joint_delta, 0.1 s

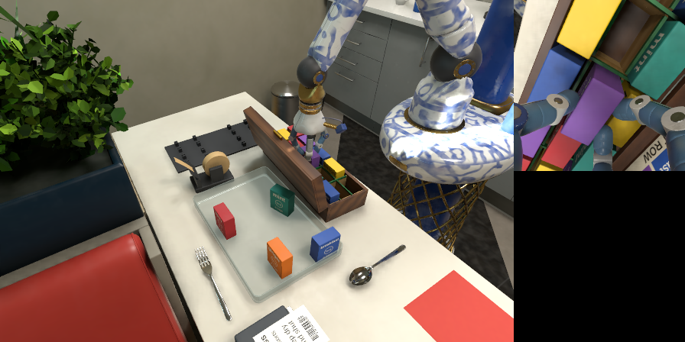R joints 32 29 12 124 -14 30 -6, 397 -142 97, -4 -1 -100, 100 -7 -4, 29, tips 0 -29 147, 15 13 144, -14 13 144. Torso joints 578. Base. Camera 884 426 674, -36 -66 -66, -86 51 -4

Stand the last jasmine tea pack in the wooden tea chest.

R503502501499501499497485t500510497i498495498m502494499 B500500500
